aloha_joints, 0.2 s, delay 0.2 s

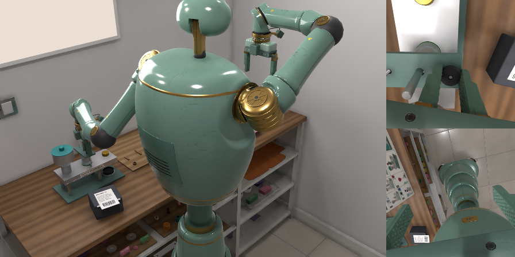R joints 123 8 -97 95 -90 103 -129, 347 26 582, 0 0 -100, 0 -100 0, 110. L joints -45 5 81 98 83 -113 -49, -134 581 196, 1 0 -100, -21 -98 0, 23. Torso joints 569. Base. Camera -766 -837 1113, 58 65 -48, 74 -68 -3
[-0.785, 0.088, 1.413, 1.710, 1.456, -1.978, -0.861, 0.21, 2.155, 0.144, -1.697, 1.659, -1.573, 1.805, -2.250, 1.00, 0.569, 0.000, 0.000, 0.000]

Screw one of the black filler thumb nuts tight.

[-0.841, 0.094, 1.366, 1.716, 1.465, -1.913, -1.754, 0.16, 2.157, 0.144, -1.696, 1.659, -1.572, 1.806, -2.250, 1.00, 0.568, 0.000, 0.000, 0.000]
